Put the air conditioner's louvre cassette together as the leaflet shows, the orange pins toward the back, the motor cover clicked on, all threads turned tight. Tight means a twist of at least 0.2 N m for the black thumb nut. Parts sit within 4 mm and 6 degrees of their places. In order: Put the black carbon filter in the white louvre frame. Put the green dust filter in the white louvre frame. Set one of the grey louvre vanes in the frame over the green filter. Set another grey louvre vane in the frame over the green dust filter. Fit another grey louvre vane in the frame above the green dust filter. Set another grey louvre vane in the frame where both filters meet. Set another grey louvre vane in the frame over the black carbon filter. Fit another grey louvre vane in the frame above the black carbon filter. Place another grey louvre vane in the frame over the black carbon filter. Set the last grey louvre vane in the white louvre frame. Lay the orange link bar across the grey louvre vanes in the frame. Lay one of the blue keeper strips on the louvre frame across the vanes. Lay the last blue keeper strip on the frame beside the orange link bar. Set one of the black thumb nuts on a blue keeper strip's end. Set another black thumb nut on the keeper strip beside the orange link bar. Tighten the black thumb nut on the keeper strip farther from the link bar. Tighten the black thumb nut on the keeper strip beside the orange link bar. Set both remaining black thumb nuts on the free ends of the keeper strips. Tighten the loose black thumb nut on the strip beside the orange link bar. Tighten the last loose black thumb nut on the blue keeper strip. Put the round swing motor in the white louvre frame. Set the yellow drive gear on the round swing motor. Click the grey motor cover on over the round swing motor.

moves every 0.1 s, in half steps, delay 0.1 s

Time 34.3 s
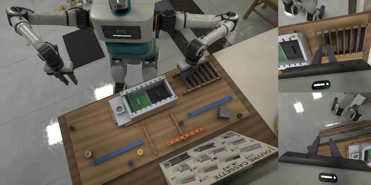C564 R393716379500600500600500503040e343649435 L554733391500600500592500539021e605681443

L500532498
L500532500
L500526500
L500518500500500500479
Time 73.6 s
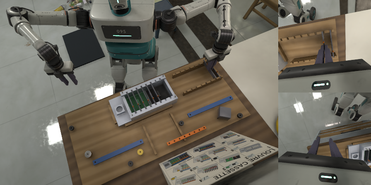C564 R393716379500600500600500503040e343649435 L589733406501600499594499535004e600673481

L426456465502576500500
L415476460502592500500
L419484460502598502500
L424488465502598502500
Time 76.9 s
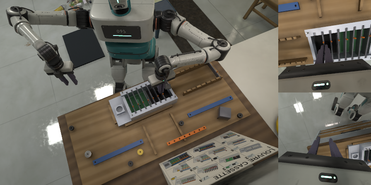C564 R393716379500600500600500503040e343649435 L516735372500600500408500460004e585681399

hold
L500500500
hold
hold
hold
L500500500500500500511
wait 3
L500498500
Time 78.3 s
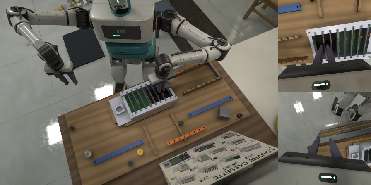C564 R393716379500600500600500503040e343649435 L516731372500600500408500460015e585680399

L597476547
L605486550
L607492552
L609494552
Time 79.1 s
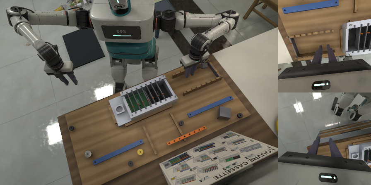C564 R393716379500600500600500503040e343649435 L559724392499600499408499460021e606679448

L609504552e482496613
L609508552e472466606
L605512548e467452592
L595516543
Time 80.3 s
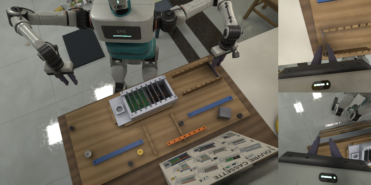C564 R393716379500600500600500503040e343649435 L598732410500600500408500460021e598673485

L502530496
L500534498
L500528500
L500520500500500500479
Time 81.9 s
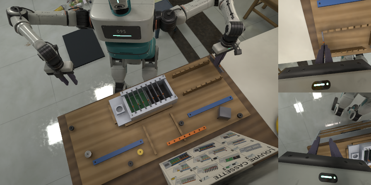C564 R393716379500600500600500503040e343649435 L596723408500600499408500460004e599672483

L389472450e526488420
L385484448e529510400
L384492446
L383496448
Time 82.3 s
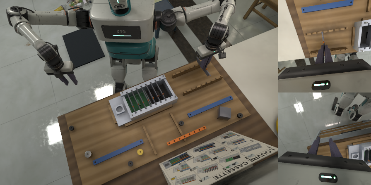C564 R393716379500600500600500503040e343648435 L573717397501600500408501460004e604669466

L383500448
L383504448e476564326
L384508446e457538341
L385512448e443508364
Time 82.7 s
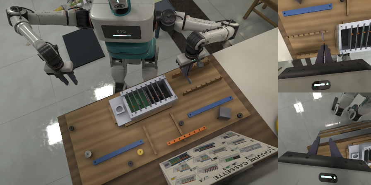C564 R393716379500600500600500503040e343648435 L547717386500600500408500460004e603682430

L391520450e442492390
L403528457e448482416
L436536471e471486456
L469540486e493494487
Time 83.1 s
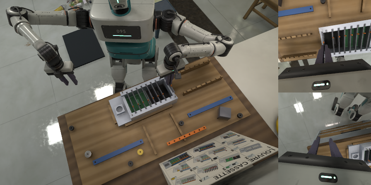C564 R393717379500600500600500503040e343648435 L525722377501600501408501460004e590681405

L490528495e504498502
Le504498504
hold
hold
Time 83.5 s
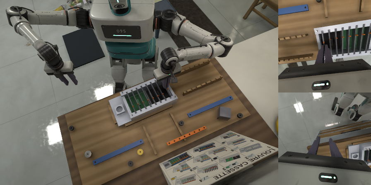C564 R393716379500600500600500503040e343648435 L523726376500600500408500460004e589680403

L502508498
L502516498
L500522498
L500524500
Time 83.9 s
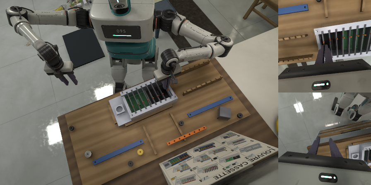C564 R393716379500600500600500503040e343648435 L523729375500600500408500460004e590681404

L500526500
L500526500
L500522500
L500514500
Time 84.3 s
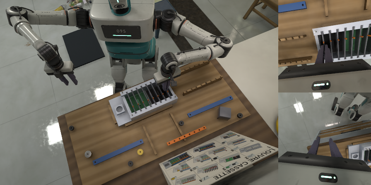C564 R393716379500600500600500503040e343648435 L523734375500600500408500460004e590683405

L500508500
hold
hold
L500500500
hold
hold
hold
L500500500500500500511
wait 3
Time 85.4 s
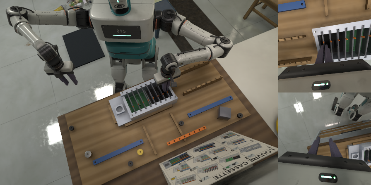C564 R393716379500600500600500503040e343648435 L523735375500600500408500460004e590684405

hold
hold
L500486500
L500454500
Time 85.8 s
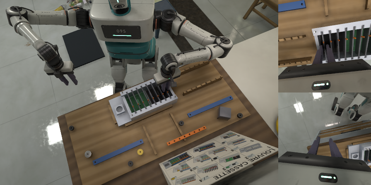C564 R393716379500600500600500503040e343648435 L523735375500600500408500460015e590684405

L507434480500488500500
L525448436500464500500
L541470399500440502521
L548488383500424504500
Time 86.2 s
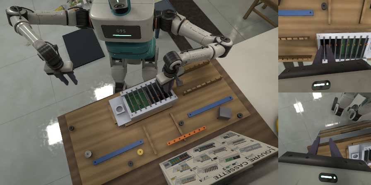C564 R393716379500600500600500503040e343648435 L526724366499600500417499444015e589680403

L549498377498412506500
Re500500500 L549506375498404506500e478494474
L549510377500402504500e470492470
L549512377500406504500
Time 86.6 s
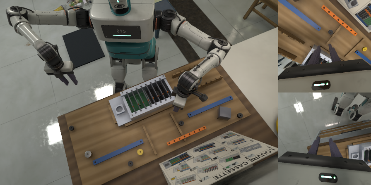C564 R393716379500600500600500503040e343648435 L536723340495600499470498405036e585680398

L547520379500412504500
L546532385500424504500
L539542406500442504500
L522548445500466502500
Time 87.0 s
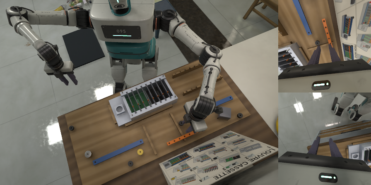C564 R393716379500600500600500503040e343648435 L546729315491600498530501405036e573679388

L510544479498486498500
L504524494
L500508498
L500500498498500500500
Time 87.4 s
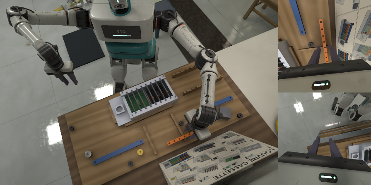C564 R393716379500600500600500503040e343648435 L548736310492600497540501408036e568682385

hold
L500500500
hold
L498510500
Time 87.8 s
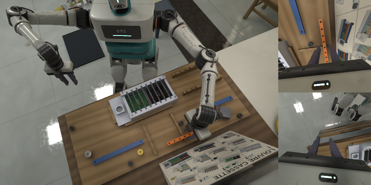C564 R393716379500600500600500503040e343648435 L548736310492600496540500408036e569682385

L498520500500500502500
L498530500
L500536502
L500532500
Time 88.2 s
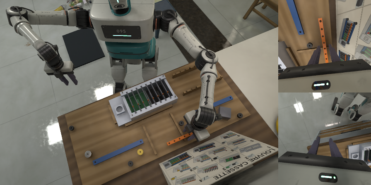C564 R393716379500600500600500503040e343648435 L547740310491599496540500408036e569684386

L500526500500500500474
L498514500
hold
L500500500
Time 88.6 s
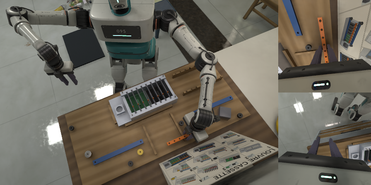C564 R393716379500600500600500503040e343648435 L547745310491599496540500408015e569686386

L500498500
L500482502e502488500
L496460506e504478500
L476444524500500498500e514478507
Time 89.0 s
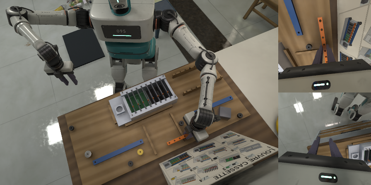C564 R393716379500600500600500503040e343648435 L547742311491600496540500408015e570685386

L450436549502500496500e521476514
L433438569502500496500e523482518
L422450583504500496500
L416462588504500496500
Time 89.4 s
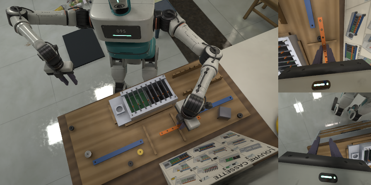C564 R393716379500600500600500503040e343648435 L536729322494600496540499408015e574681389

L411470590504500496500
L411478592504500496500e492476495
L409482592506500496500e487466491
L411490590506500496500e481462489
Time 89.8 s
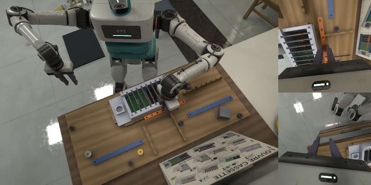C564 R393716379500600500600500503040e343648435 L517723342498600498540499408015e575678390

L418502584e475478484
L439516562502500498500e481498487
L465528536e489510491
L485524515e494510496
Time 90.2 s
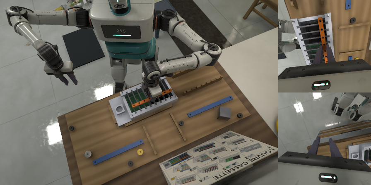C564 R393716379500600500600500503040e343648435 L503725357500600499540499408015e571674387

L494510504e496502498
hold
hold
L500506500
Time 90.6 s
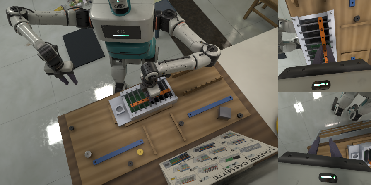C564 R393716379500600500600500503040e343648435 L501727358500600500540500408015e570675386

L500514500
L500520500
L500522500
L500520500
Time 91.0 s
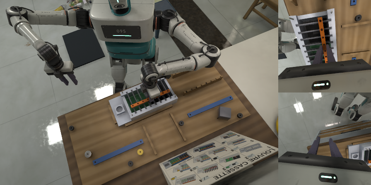C564 R393716379500600500600500503040e343648435 L501730358500600500540500408015e570676386

L500514500
L500508500
hold
hold
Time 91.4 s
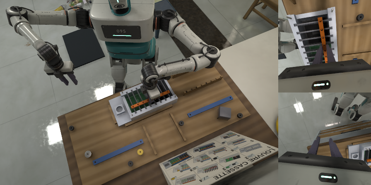C564 R393716379500600500600500503040e343648435 L501733358500600499540500408015e571677386

L500502500502500500510
L502502500502500500509
hold
hold
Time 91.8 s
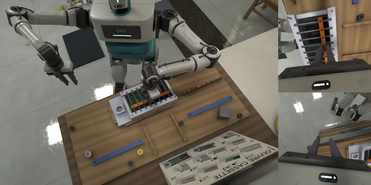C564 R393716379500600500600500503040e343648435 L501733358499600500540501408016e571678386

hold
hold
L498486500
L498462498
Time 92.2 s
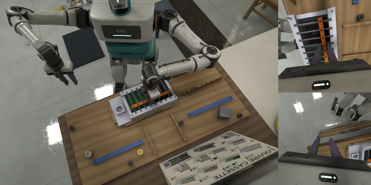C564 R393716379500600500600500503040e343648435 L501733359500600501540501408024e571678386

L500444500
L500442500
L500458500
L500480500
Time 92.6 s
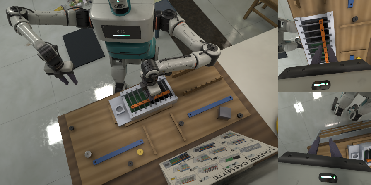C564 R393716379500600500600500503040e343648435 L501722358499600500540500408024e569673386

hold
hold
hold
hold
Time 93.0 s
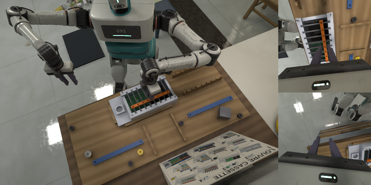C564 R393716379500600500600500503040e343648435 L501720358500600500540501408024e569672386

B500500501
B500500508
B500500521
L502500500 B500500536
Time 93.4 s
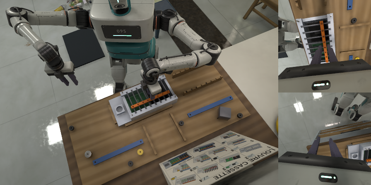C564 R394716378500600500600500505040e344648434 L503720359500600500541500409024e570672387

R502500498 B500500549
L502500500 B500500559
R502500500 L502500500 B500500567
B500500571
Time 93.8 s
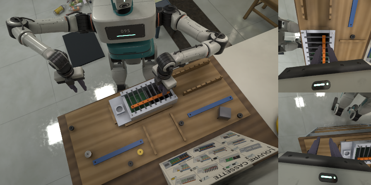C564 R410716367500600500598500521040e350648417 L520720366500600500555500417024e580672402

R502500500 B500500572
B500500569
B500500563
B500500554
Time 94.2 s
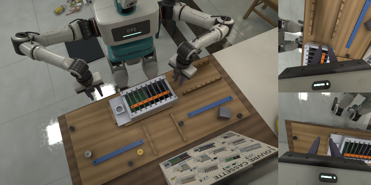C564 R434717357500600500591500541040e364648392 L542720379499600500572501430024e593672427

R498500500 B500500542
B500500529
R498500500 L498500500 B500500514
R496500500 L496500498
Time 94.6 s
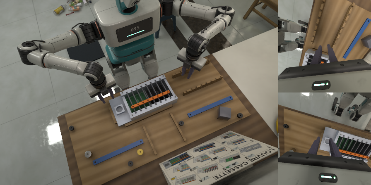C564 R447716353499600500586500551040e376648379 L552720388499600500579501439024e597672444

hold
hold
L502500500
hold
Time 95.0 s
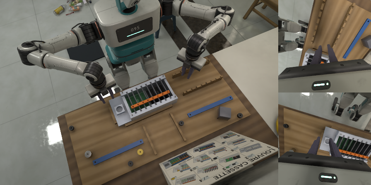C564 R446716353500600500586500551040e376648378 L551720388499600500579501439024e597672444

hold
R503492480500510502504 L513492487500504500520e498486500
R509486457498524504500 L530486470500510500500e496474500
R513492427496544506500 L552490448500518500500e491486487
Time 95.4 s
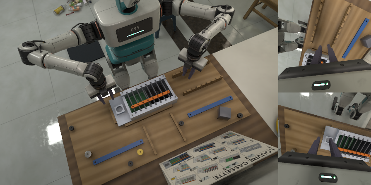C564 R447715350499600500589501547043e377648378 L553719386499600500578500437024e597671445

R517500401493564510500 L567500431500524500500e487498479
R520508385489580511500e583492462 L578514419500532500500e482504469
R520516381483590511500e587506458 L582522416498538498500e474508464
R520522383479596511500 L582532418498538498500e471512456
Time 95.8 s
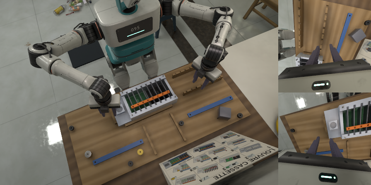C564 R450716329490599497599509497044e391644372 L568720370499600501564501423044e594669440

R520526385477596508500e597522465 L578542421498536498500e465514451
R520534389475592506500e597542465 L567556433498532498500e465520455
R518544393474586506500 L552566446498526498500e467526460
R515556405475576506500 L532562468498516498500
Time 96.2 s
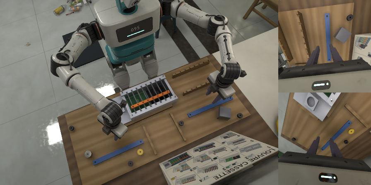C564 R454722304480598492572510431044e412650363 L583730355499600501542501409044e586673430

R514568421478562504500e589580484 L513552487
R507568452484538503500 L502532496
R501556482490516501500 L498512500
R498530494494504500500
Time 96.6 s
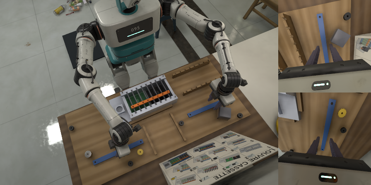C564 R457736291473596489540502409044e432665359 L586739352500600501538501407044e584677426

hold
hold
hold
L498510500
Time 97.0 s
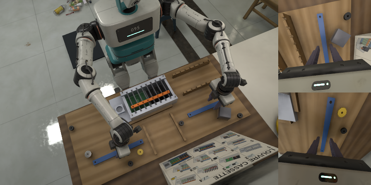C564 R456738290473595488540500408044e431666359 L586739352500600500538500407044e584678427

L496520498
L498530498
L498534500498500502500
L500530500
